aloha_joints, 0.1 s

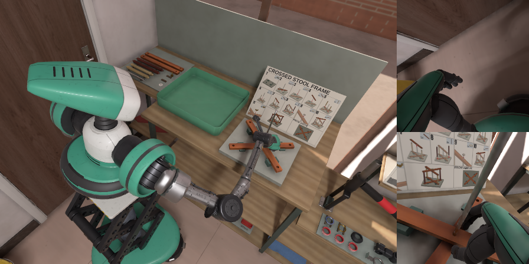R joints 40 57 -22 91 44 -65 56, 617 -405 910, 21 27 -94, 82 -57 1, 38, tips 15 17 124, 23 70 125, 7 71 125, -10 42 58, -22 41 52. L joints -8 10 5 23 12 -20 97, -5 334 321, 5 -47 -88, 40 -80 45, 96, tips 15 12 123, 21 -106 124, 4 -106 125, -13 -107 122, -28 -104 102. Torso joints 232. Base. Camera -204 -570 1829, 54 38 -75, 63 -77 6
[-0.136, 0.173, 0.079, 0.400, 0.215, -0.341, 1.691, 1.00, 0.015, 0.012, 0.123, 0.021, -0.106, 0.124, 0.004, -0.106, 0.125, -0.013, -0.107, 0.122, -0.028, -0.104, 0.102, 0.703, 0.988, -0.381, 1.591, 0.773, -1.143, 0.985, 0.40, 0.015, 0.017, 0.124, 0.023, 0.070, 0.125, 0.007, 0.071, 0.125, -0.010, 0.042, 0.058, -0.022, 0.041, 0.052, 0.232, 0.000, 0.000, 0.000]

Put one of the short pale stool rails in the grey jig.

[-0.136, 0.174, 0.079, 0.399, 0.215, -0.341, 1.691, 1.00, 0.015, 0.012, 0.123, 0.021, -0.106, 0.124, 0.004, -0.106, 0.125, -0.013, -0.107, 0.122, -0.028, -0.104, 0.102, 0.703, 0.988, -0.381, 1.591, 0.773, -1.143, 0.985, 0.45, 0.015, 0.017, 0.125, 0.023, 0.075, 0.125, 0.006, 0.076, 0.126, -0.010, 0.040, 0.064, -0.021, 0.040, 0.057, 0.232, 0.000, 0.000, 0.000]
